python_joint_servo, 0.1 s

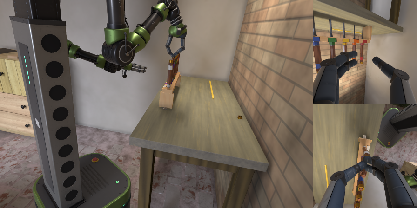R joints -1 -3 136 -26 -104 -149, 412 -256 1041, -6 3 -100, -73 69 6, 0, tips 0 -4 142, 12 5 144, -12 5 144. L joints -43 -19 92 -92 -59 6, 482 43 901, 91 -38 -19, 40 92 4, 35, tips 0 27 146, 12 -26 146, -12 -25 147. Torso joints 698. Base. Camera -363 -863 1181, 68 61 -39, 69 -72 8
right.servo_j([-0.020, -0.059, 2.379, -0.451, -1.817, -2.594])
right.gripper.move(0.000)
right.move_thumb(0.000, -0.004, 0.142)
right.move_index(0.012, 0.005, 0.144)
right.move_middle(-0.012, 0.005, 0.144)
left.servo_j([-0.745, -0.328, 1.612, -1.605, -1.038, 0.113])
left.gripper.move(0.035)
left.move_thumb(0.000, 0.027, 0.146)
left.move_index(0.012, -0.026, 0.146)
left.move_middle(-0.012, -0.025, 0.147)
torso.move(0.698)
base.move(0.000, 0.000, 0.000)

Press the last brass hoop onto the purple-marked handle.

right.servo_j([0.112, 0.013, 2.336, -0.398, -1.789, -2.659])
right.gripper.move(0.023)
right.move_thumb(0.000, -0.024, 0.145)
right.move_index(0.012, 0.022, 0.147)
right.move_middle(-0.012, 0.022, 0.147)
left.servo_j([-0.745, -0.327, 1.609, -1.605, -1.038, 0.114])
left.move_index(0.012, -0.025, 0.147)
left.move_middle(-0.012, -0.025, 0.146)
